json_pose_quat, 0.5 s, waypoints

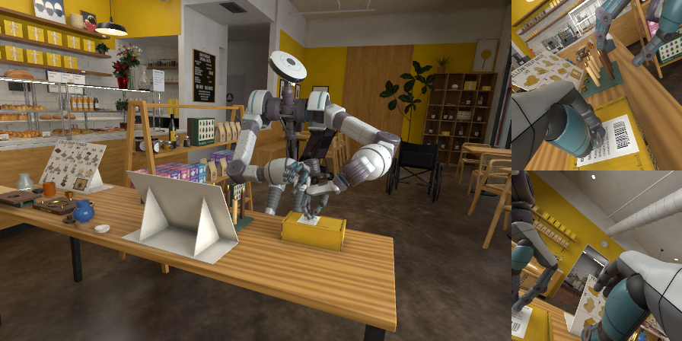R 650 195 187, 76 -20 -62, 59 -16 79, 66, tips 21 15 153, 30 101 155, 5 101 155. L 761 311 105, -3 -17 -98, -19 97 -17, 0, tips 20 -53 152, 30 -65 155, 5 -63 154. Base. Camera 1951 506 530, -92 -34 -21, -36 93 4
{"right": {"position": [0.650, 0.195, 0.187], "rotation": [0.345, 0.713, 0.548, 0.270], "gripper": 0.066, "thumb": [0.021, 0.015, 0.153], "index": [0.030, 0.101, 0.155], "middle": [0.005, 0.101, 0.155]}, "left": {"position": [0.761, 0.311, 0.105], "rotation": [0.023, 0.092, -0.992, 0.086], "gripper": 0.000, "thumb": [0.020, -0.053, 0.152], "index": [0.030, -0.065, 0.155], "middle": [0.005, -0.063, 0.154]}, "base": [0.000, 0.000, 0.000]}

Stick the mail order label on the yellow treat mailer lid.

{"right": {"position": [0.648, 0.147, 0.212], "rotation": [0.349, 0.713, 0.545, 0.270], "gripper": 0.087, "thumb": [0.021, 0.004, 0.153], "index": [0.030, 0.112, 0.155], "middle": [0.005, 0.111, 0.155]}, "left": {"position": [0.762, 0.311, 0.101], "rotation": [0.025, 0.091, -0.992, 0.086], "thumb": [0.021, -0.051, 0.152], "index": [0.030, -0.063, 0.154], "middle": [0.006, -0.064, 0.154]}}
